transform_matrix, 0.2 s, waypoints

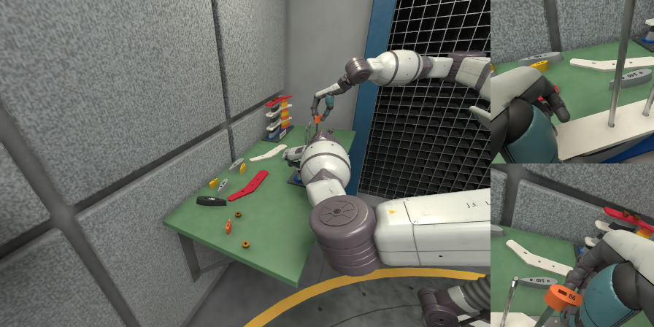R 553 -585 1065, 11 7 -99, 79 -61 5, 12, tips 23 44 152, 34 78 154, 10 76 154. L 627 -399 882, -11 -43 -89, -97 25 0, 35, tips 24 -20 140, 24 -96 141, 8 -55 92. Base. Camera 587 525 1422, 28 -83 -49, -96 -28 -8
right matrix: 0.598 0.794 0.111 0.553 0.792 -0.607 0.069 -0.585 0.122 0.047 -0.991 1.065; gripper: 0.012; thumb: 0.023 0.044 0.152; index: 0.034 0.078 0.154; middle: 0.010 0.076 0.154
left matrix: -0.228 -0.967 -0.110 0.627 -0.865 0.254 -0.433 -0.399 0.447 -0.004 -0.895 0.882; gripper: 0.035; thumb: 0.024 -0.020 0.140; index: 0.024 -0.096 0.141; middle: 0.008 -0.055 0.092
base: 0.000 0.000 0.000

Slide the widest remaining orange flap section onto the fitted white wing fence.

right matrix: 0.599 0.793 0.111 0.553 0.792 -0.607 0.069 -0.585 0.122 0.047 -0.991 1.058; gripper: 0.000; thumb: 0.027 0.074 0.140; index: 0.031 0.060 0.148; middle: 0.008 0.062 0.147
left matrix: -0.226 -0.968 -0.111 0.627 -0.862 0.252 -0.439 -0.399 0.453 -0.003 -0.892 0.883; thumb: 0.023 -0.020 0.140
